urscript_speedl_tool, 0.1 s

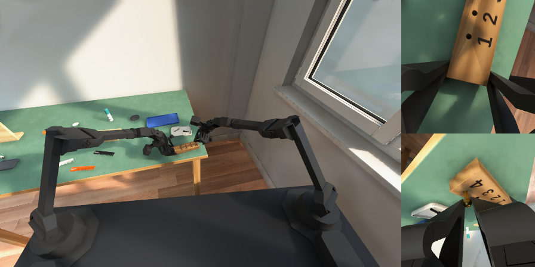R -34 666 630, -62 78 12, -16 2 -99, 10. L -155 698 573, 44 88 16, 36 -1 -93, 49. Camera 710, 0 70 72, 100 0 0

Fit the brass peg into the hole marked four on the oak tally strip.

speedl(in_tool([-0.008, -0.008, 0.001, 0.03, -0.03, 0.03]), a=5) # right
rq_move(142) # right
speedl(in_tool([0.000, 0.000, 0.000, 0.00, 0.00, 0.00]), a=5) # left
rq_move(83) # left
